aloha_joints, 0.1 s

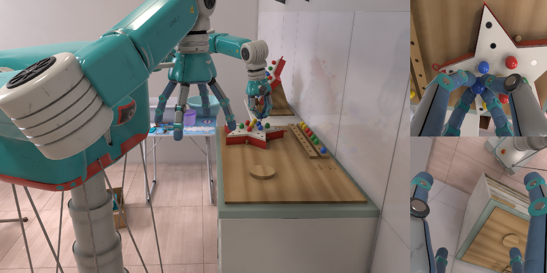R joints 87 46 -47 106 103 -113 -7, 394 -145 247, 0 0 -100, 1 100 0, 126, tips 0 -73 123, 72 0 123, 0 72 123, -72 0 123. L joints 64 86 -60 114 -92 83 -71, 431 400 102, 13 5 -99, -41 -91 -10, 12, tips 0 12 123, 14 0 123, 0 -13 123, -12 0 124. Torso joints 484. Base. Camera 603 -685 436, -31 88 -36, 95 32 -2
[1.109, 1.502, -1.043, 1.986, -1.598, 1.442, -1.242, 0.10, 0.000, 0.012, 0.123, 0.014, 0.000, 0.123, 0.000, -0.013, 0.123, -0.012, 0.000, 0.124, 1.521, 0.799, -0.819, 1.855, 1.801, -1.980, -0.131, 1.00, 0.000, -0.073, 0.123, 0.072, 0.000, 0.123, 0.000, 0.072, 0.123, -0.072, 0.000, 0.123, 0.484, 0.000, 0.000, 0.000]

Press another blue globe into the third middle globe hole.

[1.041, 1.651, -1.023, 2.142, -1.567, 1.381, -1.219, 0.00, 0.000, 0.000, 0.116, -0.005, 0.000, 0.112, 0.000, 0.005, 0.112, 0.009, 0.000, 0.111, 1.521, 0.800, -0.819, 1.855, 1.800, -1.980, -0.131, 1.00, 0.000, -0.073, 0.123, 0.072, 0.000, 0.123, 0.000, 0.072, 0.123, -0.072, 0.000, 0.123, 0.484, 0.000, 0.000, 0.000]
